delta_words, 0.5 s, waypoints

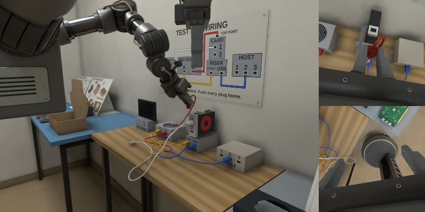R 79 -4 469, 0 100 0, -16 0 -99, 110. L 113 152 859, 56 71 43, 60 0 -80, 18. Camera 375, 0 19 98, 100 2 0

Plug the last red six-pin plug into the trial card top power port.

R right 0 L right 25 down 4 away 19 tipaway 4 tipright 6 close 18
